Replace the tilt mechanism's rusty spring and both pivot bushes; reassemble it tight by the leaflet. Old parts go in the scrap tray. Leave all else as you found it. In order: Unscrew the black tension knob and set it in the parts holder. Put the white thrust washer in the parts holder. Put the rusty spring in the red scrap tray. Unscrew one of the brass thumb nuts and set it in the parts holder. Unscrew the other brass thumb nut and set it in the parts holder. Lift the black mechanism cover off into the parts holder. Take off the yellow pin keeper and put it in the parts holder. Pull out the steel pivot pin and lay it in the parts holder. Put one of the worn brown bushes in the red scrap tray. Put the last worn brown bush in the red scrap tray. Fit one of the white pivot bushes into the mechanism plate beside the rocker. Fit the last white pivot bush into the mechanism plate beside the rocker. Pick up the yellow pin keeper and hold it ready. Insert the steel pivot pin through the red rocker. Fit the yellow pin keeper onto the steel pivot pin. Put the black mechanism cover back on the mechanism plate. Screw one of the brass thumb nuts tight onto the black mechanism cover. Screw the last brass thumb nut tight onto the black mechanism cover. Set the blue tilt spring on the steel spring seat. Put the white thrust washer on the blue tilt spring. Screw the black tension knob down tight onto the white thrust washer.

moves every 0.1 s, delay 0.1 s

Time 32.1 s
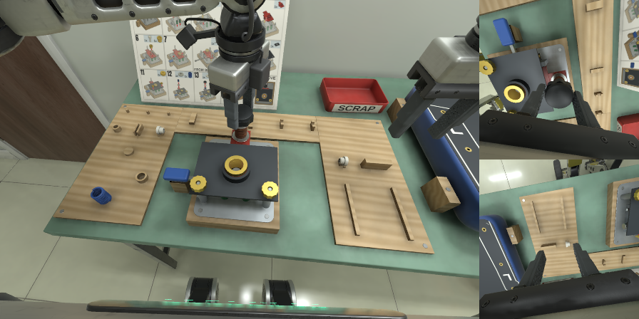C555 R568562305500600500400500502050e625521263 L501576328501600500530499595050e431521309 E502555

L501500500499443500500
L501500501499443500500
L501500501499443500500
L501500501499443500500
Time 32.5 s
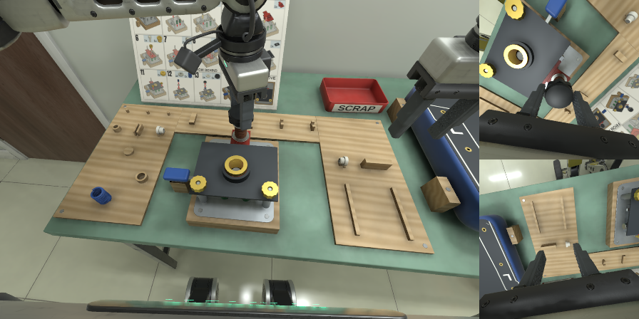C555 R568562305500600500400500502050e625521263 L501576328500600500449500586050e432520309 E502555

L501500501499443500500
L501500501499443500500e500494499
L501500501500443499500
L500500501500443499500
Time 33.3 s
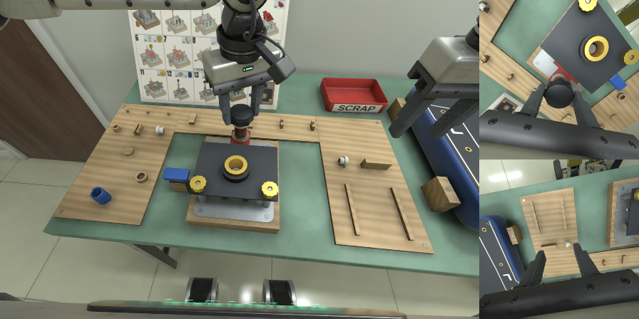C555 R568562305500600500400500502050e625521263 L501575328500600500420500441050e432516308 E502555

L500500501500443500500e502492499
L500500501500447500500
L500500501500467500500
L500500501500488500500
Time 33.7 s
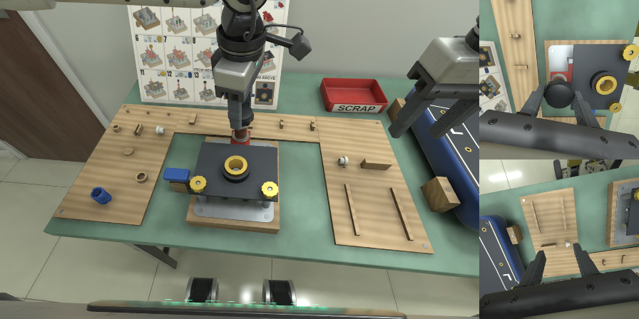C555 R568563305500600500400500502050e625521263 L501576328501600500477500403050e432513308 E502555

hold
hold
L500500501500523500512
L500500501500547500500
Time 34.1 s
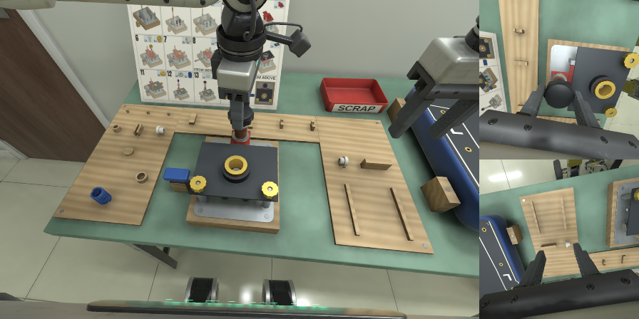C555 R568563305500600500400500502050e625521263 L501576328501600500467500406055e432514308 E502555

L500500501500557500500
L500500500500557500500
L500500499500557500500
L500501499500557499500
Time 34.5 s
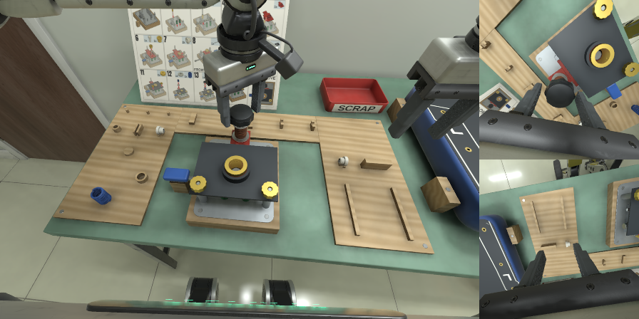C555 R568563305500600500400500502050e625521263 L501576328500600499408500462062e432516308 E502555

L500500500500557499500
L499500500500556500500
L500500500501556500500
L500500500501557499500
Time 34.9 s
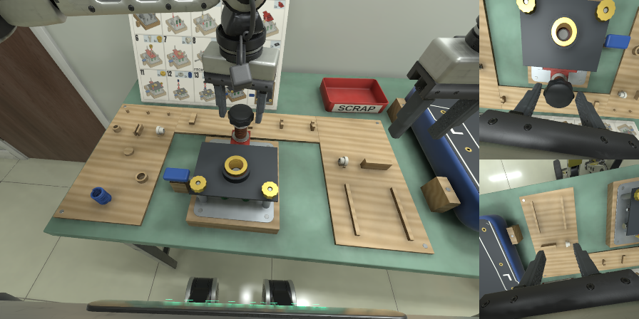C555 R568563305500600500400500502050e625521263 L501576328501600500409501542062e432519308 E502555

L500500500500557500500
L500500500500557500500
L501500500500557500500e501500500
L500500500500557500500
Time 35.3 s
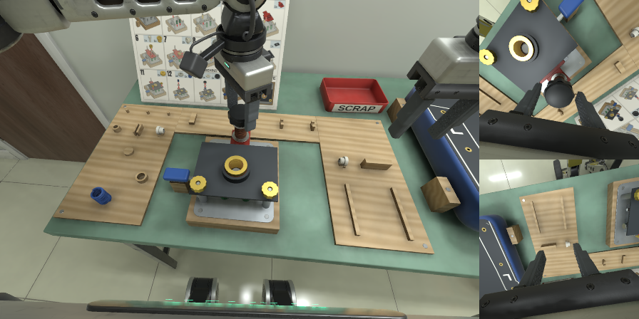C555 R568562305500600500400500502050e625521263 L501575328501600500471500596062e432520309 E502555

L500500500500556500500
L500500500500556500500
L500500500500557500500
L500500500500557500500
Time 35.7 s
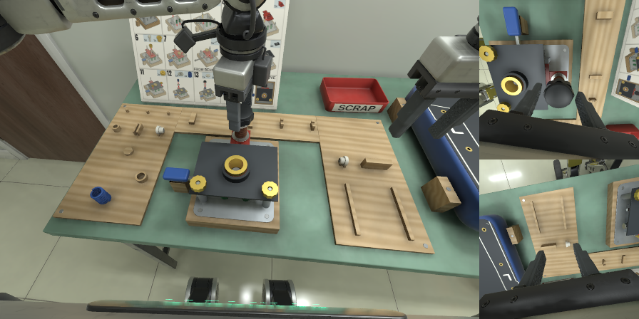C555 R568562305500600500400500502050e625521263 L501575328500600500552500585062e432521309 E502555

L500500500500557499500
L500500500500557499500
L500500500500557500500
L500500500500556500500
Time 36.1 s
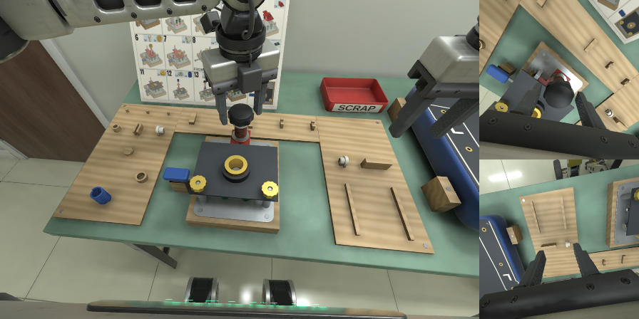C555 R568562305500600500400500502050e625521263 L501575328501600500598499518062e432523309 E502555

L500500500500556500500
L500500500500549500460
L500500500500511500460
L500500500500469500460e501495500
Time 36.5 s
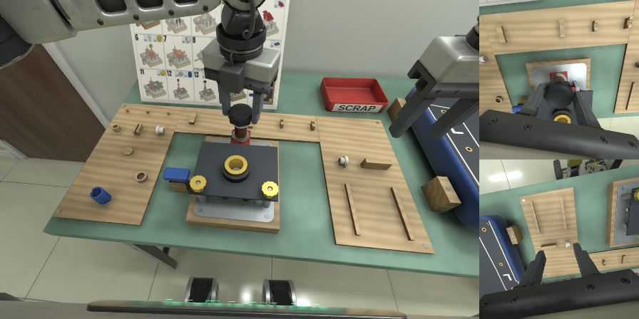C555 R568562305500600500400500502050e625521263 L501575328501600499593499463050e432524309 E502555

L500500500500448500490
L500500500500444500490
L500500500500444500490
L500500500500444500500
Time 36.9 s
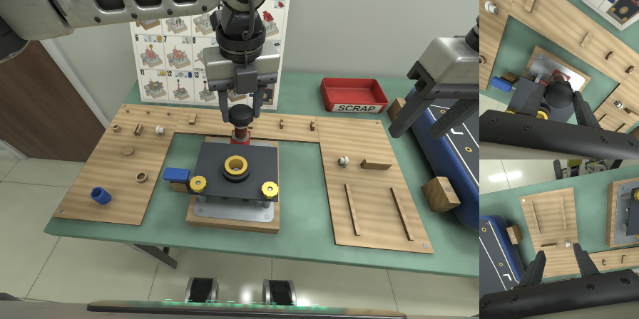C555 R568563305500600500400500502050e625521263 L501575328501600500592499540050e431522309 E502555

L500500500500444500500
L501500500500444500500
L501500500499444500500
L501500500499444500500e503494500
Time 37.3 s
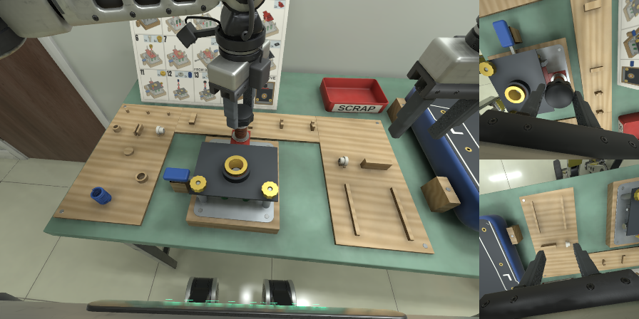C555 R568562305500600500400500502050e625521263 L501575328501600500533500595050e431522309 E502555

L501500500499444500500
L501500501499444500500
L501500501499444500500
L501500501499444500500
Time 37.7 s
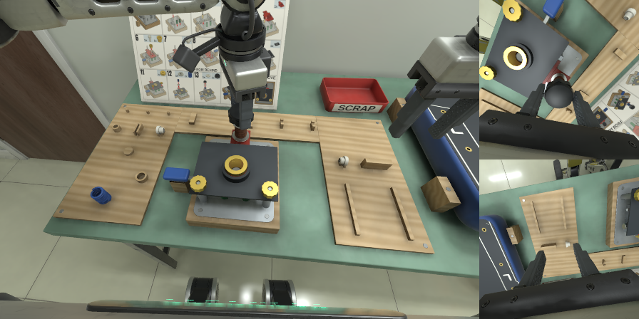C555 R568562305500600500400500502050e625521263 L501575328501600501453500588050e431519309 E502555

L501500501499444500500
L501500501499444500500
L501500501499444500500
L501500501500444499500
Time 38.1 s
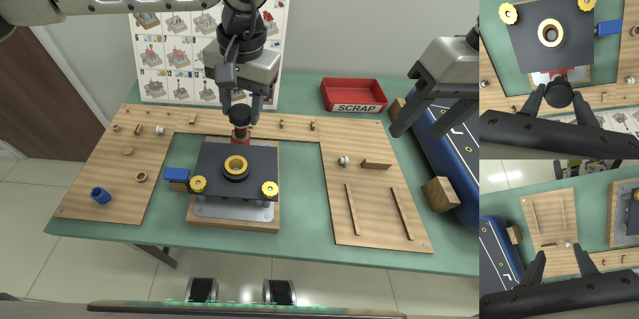C555 R568562305500600500400500502050e625521263 L501575328500600500403500525050e432518308 E502555

L500500501500444499500e500493499
L500500501500444500500
L500500501500444500500
L500500501500444500500
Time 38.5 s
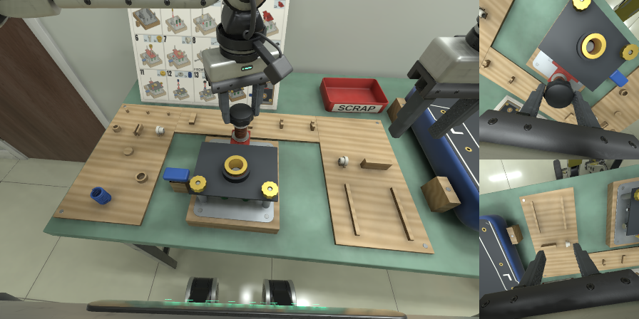C555 R568562305500600500400500502050e625521263 L501575328500600500416500446050e432515308 E502555

L500500501500444500500
L500500501500448500500
L500497501500467500500
L500495501
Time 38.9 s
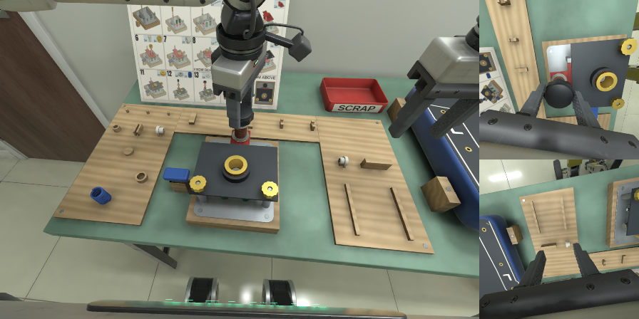C555 R568562305500600500400500502050e625521263 L501575328501600499469500405050e432513308 E502555

L500496501500498500500
hold
hold
R496500502500507500500 L498495500501502500500
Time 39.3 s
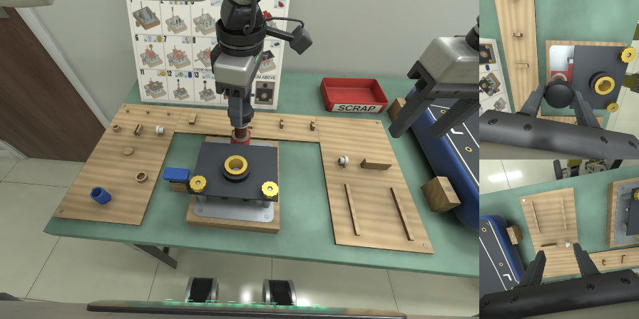C555 R568562305500600500400500502050e625521263 L501574328501600499471499404050e432513308 E502555

R491501504500515500500 L495491500501505500500
R484502506500527500500 L487489501500513500500
R478503508500537500500e489493520 L478491500500523500500
R473503509500545500500e485490524 L466499500500534500500
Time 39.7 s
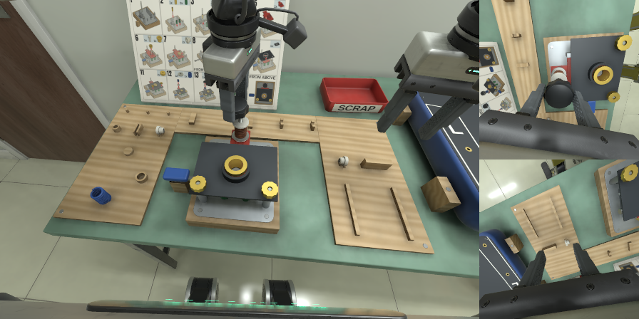C555 R561563307500600500408500539050e621519269 L496570328501600500454500411050e427512306 E502555

R470503510500550500500e483492526 L458509501500542500500
R469504511500553500500e480492527 L455517501500547500500
R469504511500553500500e479493526 L456521501500549500500
R469503511500553500500e478491524 L457524500500550501500
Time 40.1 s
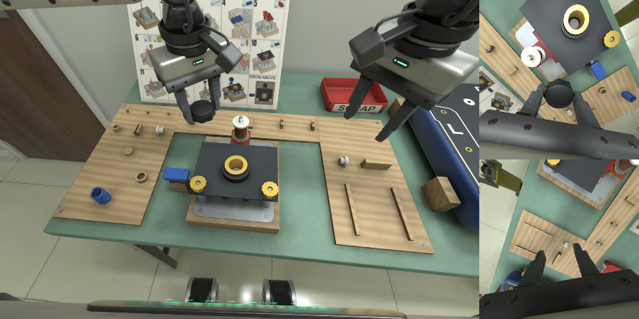C555 R548565312501600500459500591050e613516280 L478576328501600500409501459050e411517301 E502555

R469504510500553500500 L457525500500550501500
R470504511501552500500 L457526500500549500500
R470504511501552500500 L458527501500549499500e471513479
R470504510500553500500 L459528500500549500500e473511478
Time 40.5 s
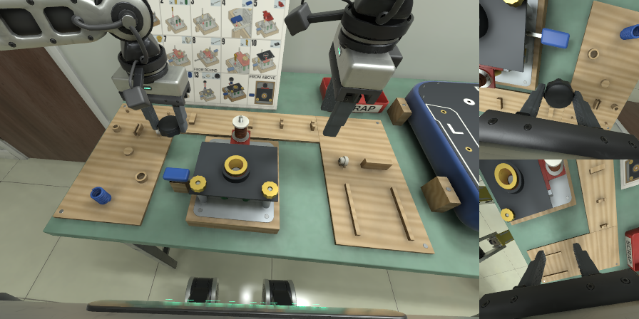C555 R535566316501600500535500594050e602513290 L459587328501600500405501530050e397524292 E502555

R469503510501553501500 L461527500500548500500e478511480
R469503511501553500500 L466529500500541500500e482512483
R469503511500552500500 L474530501500531500500e488511487
R470504511500552500500 L484529501500519500500e494511493
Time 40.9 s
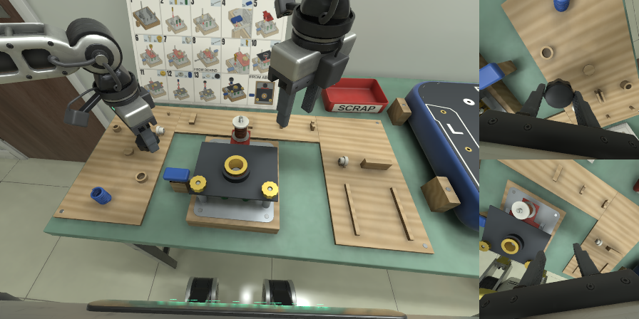C555 R522568321501600500590500543050e590510297 L445600328501600499438501578050e390529285 E502555

R470504511500553501500 L492524501500510500500e498507498
R470503511501553500500 L498516500e500504500
R470504510501551500500 L500508500501501500500
R473505509500546500500 L500503500
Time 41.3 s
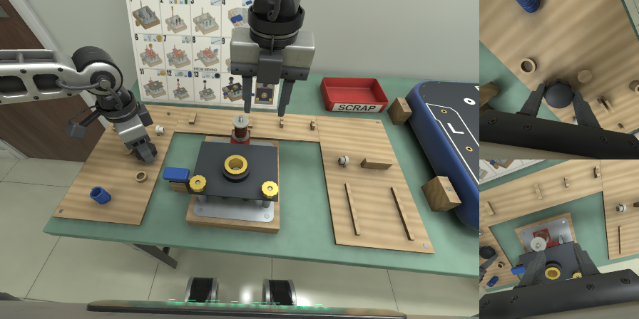C555 R509569325500600500595500468050e576507302 L443607329501600500445501584050e389531285 E502555

R478507508500539500500 L500502499500500500513
R485507505500527500500
R491505503501516501500 L500501500
R496503501
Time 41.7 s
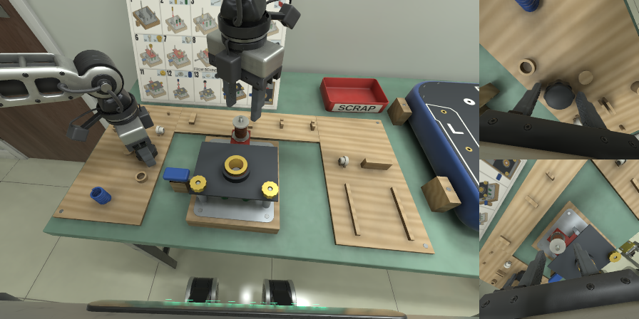C555 R502572328500600500573500431050e569507303 L443608329501600500445501584063e389532285 E502555

R499501500500502500500
hold
hold
hold
R501502500500499500500 L500498500500506500500
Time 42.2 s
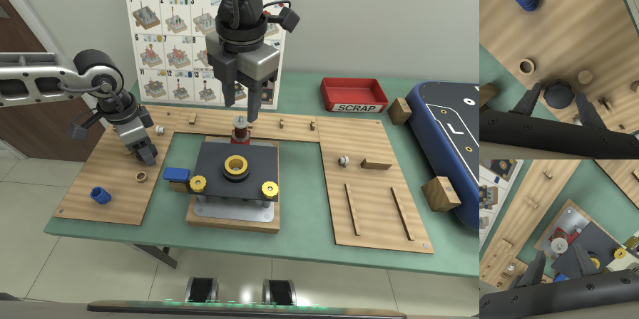C555 R501572328500600500571500430050e568507303 L443608329501600500445501584063e389532285 E502555

R500504500 L500497500500514500500
R500510499 L500494500500526500500
R500515499 L500491500500536500500
R500516500 L500489500500544500500
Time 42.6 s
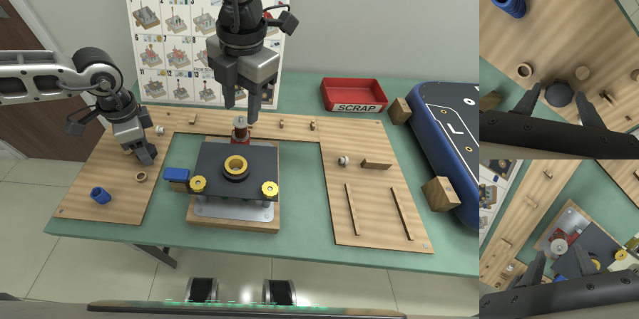C555 R501575328500600500572500430050e568509304 L443606329500600500470500596063e389531285 E502555

R500514500 L500488500500548499500
R500508500 L500487500500549499500e498493499
R500502500500499500460 L500488500500549500500e500491499
R500500500500499500460e499496499 L500489500500547500500
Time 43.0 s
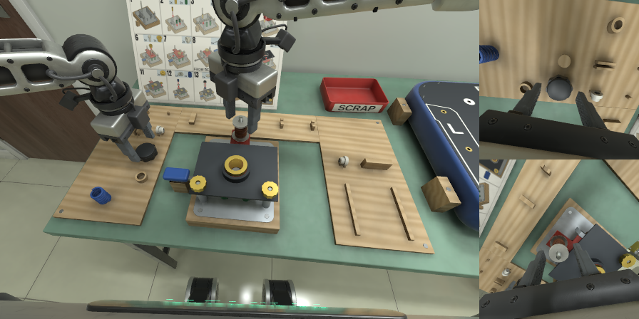C555 R501580328500600500572500431048e568511305 L443601329501600500539500592063e388528284 E502555

R500500500500500500467e499496499 L500490500500542500500
L500493500500530500500
L500496500500519500500
L500498500500510500500
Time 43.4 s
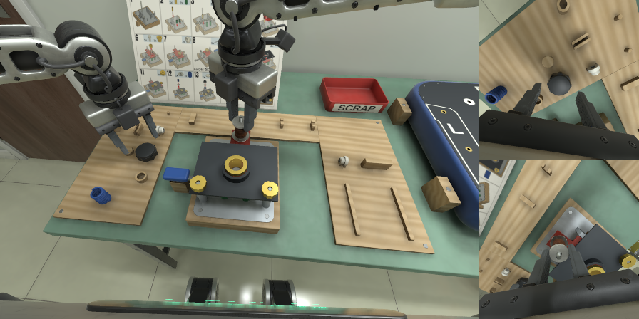C555 R501580328500600500572500431032e568510304 L443597329501600500580500559063e388527284 E502555

hold
hold
R500497500
R500492500
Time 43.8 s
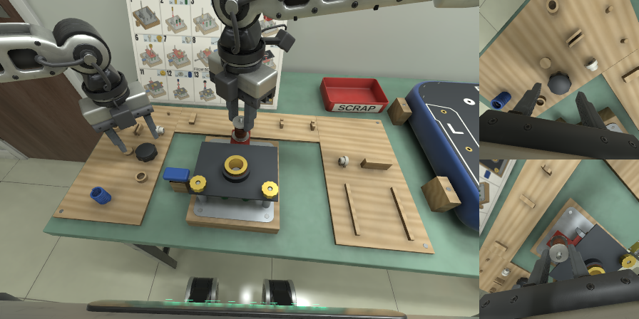C555 R501580328500600500572500431032e568510304 L443597329501600500584500555063e388527284 E502555

R502485499500499500500
R506481498500498500500
R518483495500495500500
R533489491500490499500
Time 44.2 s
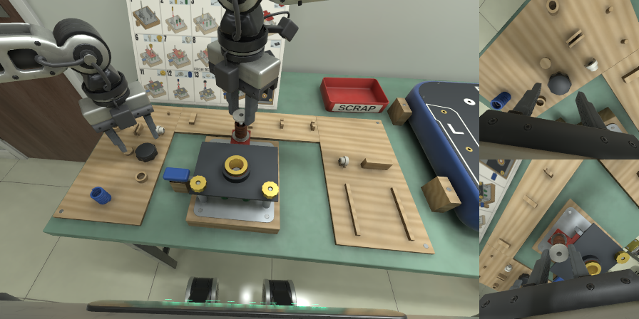C555 R503574327500600500574500432032e572507302 L443597329501600500584500555063e389526283 E502555

R544501490500486500500
R551513488499483500500
R555521486499481500500
R556524486500480499500
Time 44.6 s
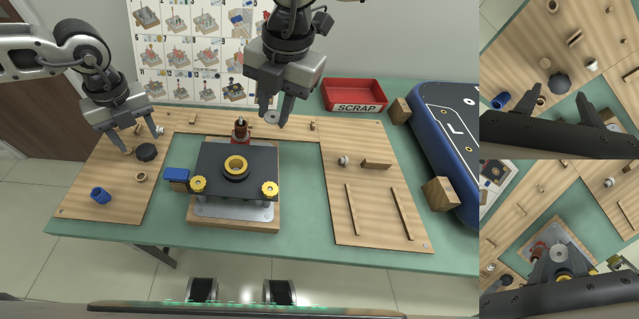C555 R522576323500600500587500450032e592510296 L443597329501600500584500555063e388527284 E502555

R556524486500480499500
R556524486500481500500
R556524486500481500500e540514464
R556524487500481499500
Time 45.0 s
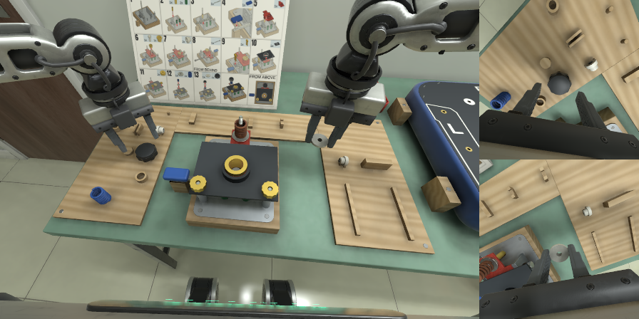C555 R547586317499600500597501477032e612517282 L443597329501600500584500555063e388527284 E502555

R555524487500481499500
R553525487499481500500
R545526489499484500500
R535528492500488499500
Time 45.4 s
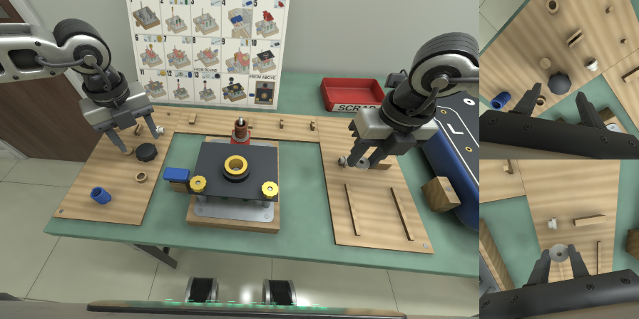C555 R570597311499600500600501505032e624524265 L443597329501600500584500555063e388527284 E502555

R521527495501492499500
R510523497
R503516500500499500500
R500509501
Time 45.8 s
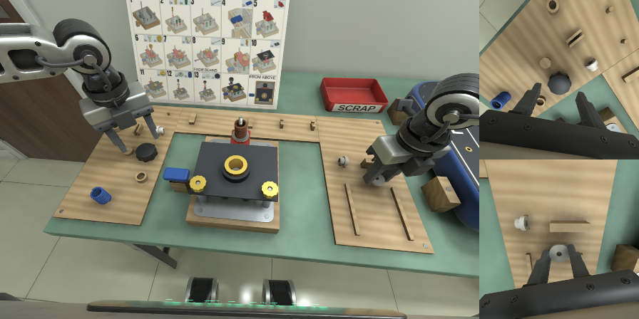C555 R578607309500600500599500514032e625527262 L443597329501600500584500555063e388527284 E502555

hold
R500501500500500500513
hold
hold
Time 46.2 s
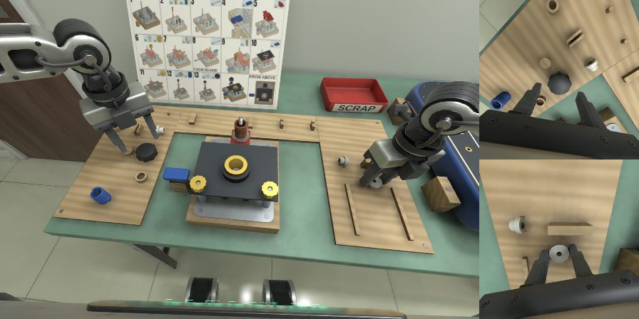C555 R578609309500600500599500515045e625527262 L443597329501600500584500555063e388527284 E502555

hold
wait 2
R499494500e500495499
R499487500e500493499
R494478501
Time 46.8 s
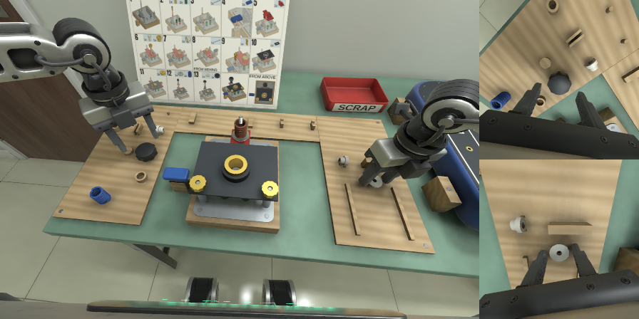C555 R577606309500600500599500515045e625525262 L443596329501600500584500555063e388526284 E502555

R488472503501501500500
R475470507502502500500
R461470510502503500500
R451473512502503500500
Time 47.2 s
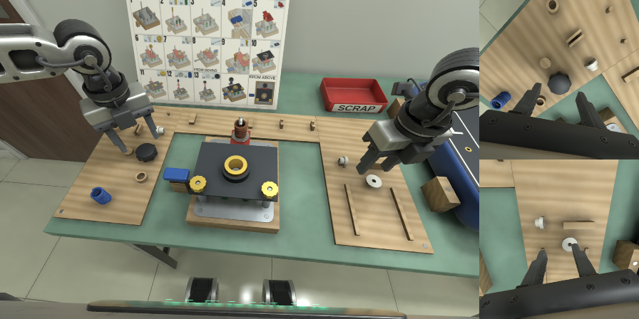C555 R567594312500600502599500512045e622522268 L443597329501600500584500555063e388527284 E502555

R445475514503503500500e471482542
R442476514504504500500e464480543
R442475515504504500500e460480540
R442475515503504501500e456482536
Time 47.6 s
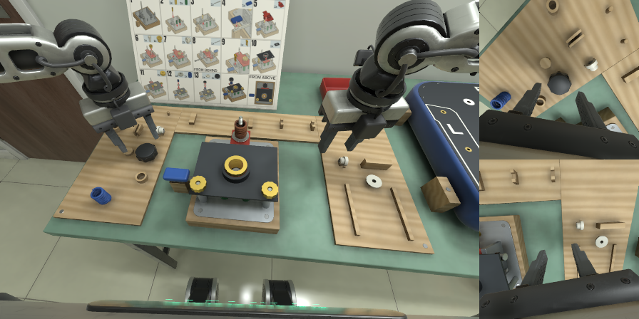C555 R543583318501600507600499507045e607514286 L443597329500600500584500555063e388527284 E502555

R442475514503503501500e455483531
R442477514504503501500e450485528
R443480514504503501500e449488524
R446488514503503501500e450493520
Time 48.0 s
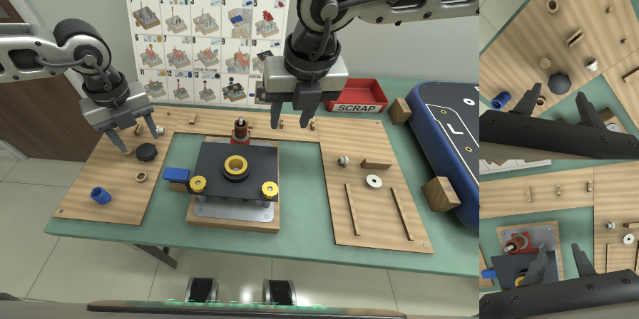C555 R518573324501599512600499502045e586507298 L443597329500600500584500555063e388527284 E502555

R452498512503503501500e454499516
R465511509e467504511
R478522506502501501500
R490526503
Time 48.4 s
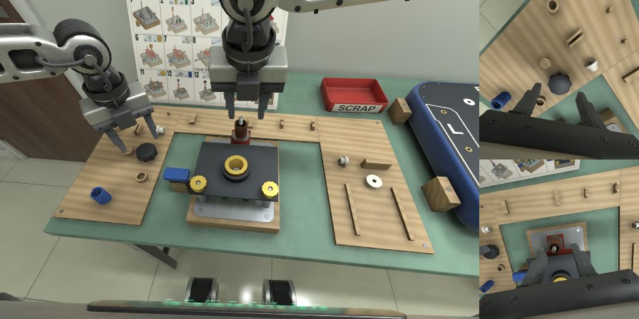C555 R502577328500599515600500498045e571508303 L443597329501600500584500555063e388527284 E502555

R498523501
R501516500500500500500
R500509500
R500504500
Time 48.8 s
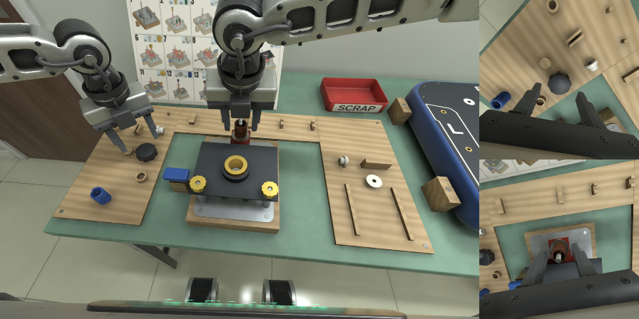C555 R501584328500599515600500498045e569512305 L443597329501600500584500555063e388527284 E502555

R501502500500500500460
R501500500500500500460
R500500500500500500467
hold
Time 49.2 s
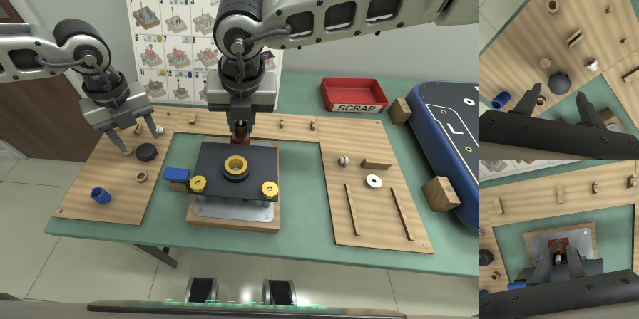C555 R501585328500599515600500498025e569512305 L443597329501600500584500555063e388527284 E502555

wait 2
R500494500
R500487500
R500477500
R501470500 L501499499500501500481
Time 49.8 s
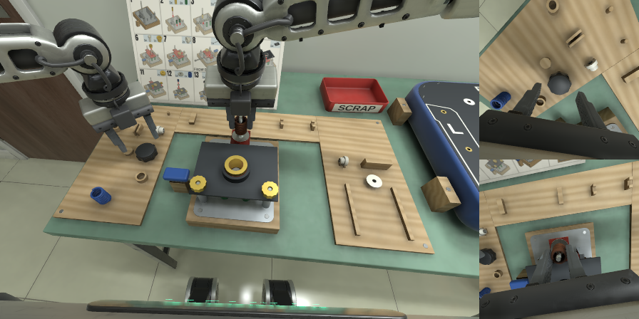C555 R501579328500599515600500498025e570510304 L443597329501600500584500555063e388527284 E502555

R507467504 L505496496500506500500
R516472508 L510492492500514500500
R529485515 L519486484500526500500
R541497521 L527479477500537500500
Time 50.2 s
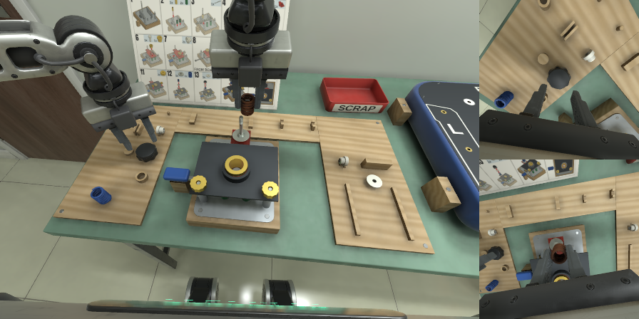C555 R508568332500599516600500498025e576506301 L447593325501600500593500536044e389525284 E502555

R549508524 L533475473500545500500
R552513526 L536474470500549500500
R554516527 L538475468500550500500e516486515
R554516527 L539478467500550499500e521484517
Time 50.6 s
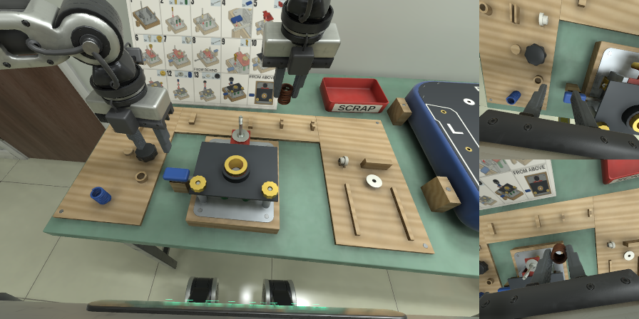C555 R530573342500599515600500498025e591511297 L462582312500600500594500467044e394521289 E502555

R554516527 L539484467500550500500
R554516527 L538491468499548500500
R554515528e516510491 L533501473499540500500
R554515528e512509493 L525510479499530499500
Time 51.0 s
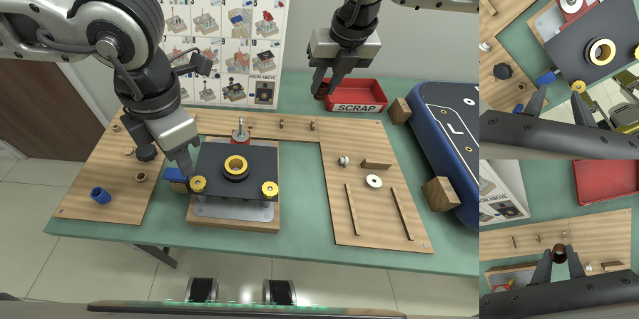C555 R553580354500599515600500498025e600516292 L478578299500600500552500414044e406517298 E502555

R553515527 L515517487500518499500
R554516527 L506519494500508500500
R554515527 L502515498
R553515527 L500509501
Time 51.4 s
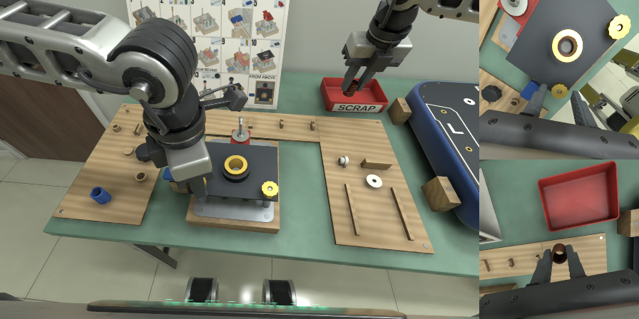C555 R576586366500599515600500498025e602522291 L482585295500600500536500407044e411521301 E502555

R547515524 L500504501
R540514521 L500501500500500500460
R528511515 L500500500500500500460
R515507509 L499500501501500500471
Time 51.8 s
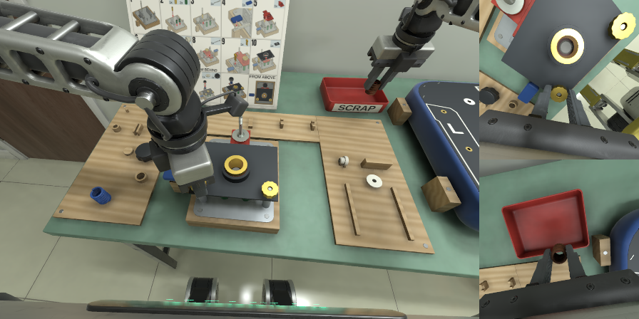C555 R594592375500599515600500498025e598528295 L482586295500600499536499407029e411522302 E502555

R505503505
R501501502
hold
hold
hold
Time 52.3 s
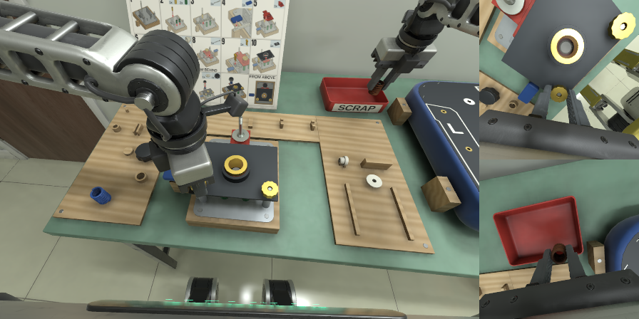C555 R596593376500599515600500498025e596529296 L482586295501600500536499407029e411522301 E502555

hold
R498501500 L499500501500476500500
R496503500 L499500501500453500500e500496499
R496509500 L499500501500443500500
R497515500 L499500501500443500500
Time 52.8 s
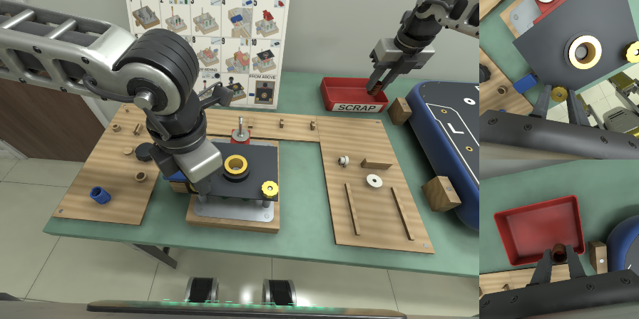C555 R594595376500599516600500498025e596530296 L482586295501600500578499438029e411520301 E502555

R498520500 L499500501500443500500
R499522500 L499500501499442500500
R499519500 L500500501499442500500e499497500
R499514500 L500500501500442500500
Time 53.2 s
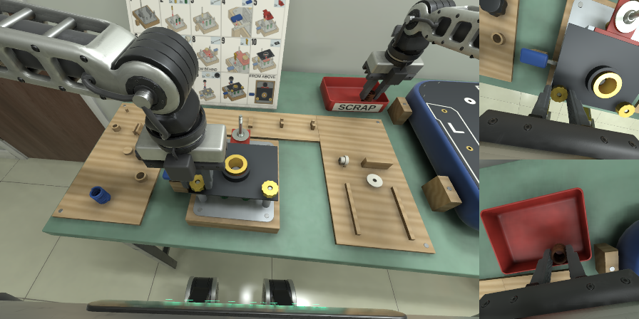C555 R594604376500599515600500498025e595534297 L482586295501600499599499517029e411521301 E502555

R500507500 L500500501500442501500
R500503500500500500511 L500500501500442501500
L500500501500443501500
L500500501500443500500e500498500
